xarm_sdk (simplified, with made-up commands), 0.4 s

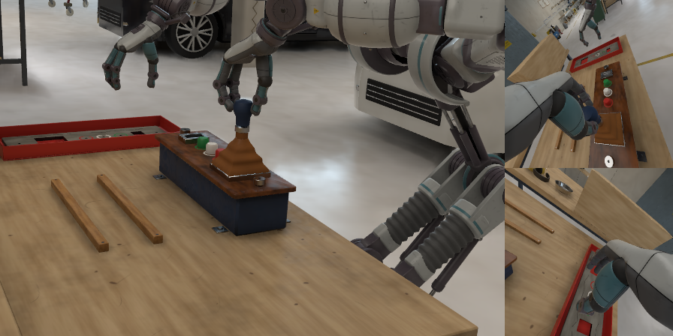R 815 -249 196, 1 0 -100, 98 19 1, 79, tips 21 8 153, 30 108 155, 5 108 155. L 654 269 255, 1 1 -100, -57 82 0, 35, tips 22 -30 153, 30 -86 154, 5 -85 154. Base. Camera 1107 1713 606, -30 -90 -31, -95 30 6
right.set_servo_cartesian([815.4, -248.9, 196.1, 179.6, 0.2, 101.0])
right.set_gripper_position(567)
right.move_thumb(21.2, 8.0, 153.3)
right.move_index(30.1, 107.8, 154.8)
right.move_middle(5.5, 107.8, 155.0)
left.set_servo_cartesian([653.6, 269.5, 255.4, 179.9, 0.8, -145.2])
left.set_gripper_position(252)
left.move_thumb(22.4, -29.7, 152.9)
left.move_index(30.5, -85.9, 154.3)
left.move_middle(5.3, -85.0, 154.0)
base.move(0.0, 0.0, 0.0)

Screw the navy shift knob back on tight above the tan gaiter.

right.set_servo_cartesian([815.5, -249.1, 195.6, 179.6, 0.2, 101.0])
right.move_thumb(21.1, 8.2, 153.4)
right.move_index(30.0, 107.6, 154.8)
right.move_middle(5.5, 107.6, 155.0)
left.set_servo_cartesian([654.5, 269.5, 255.4, 179.6, 0.3, -182.7])
left.set_gripper_position(147)
left.move_thumb(23.1, -52.4, 147.0)
left.move_index(29.8, -71.3, 150.5)
left.move_middle(5.9, -77.4, 151.3)
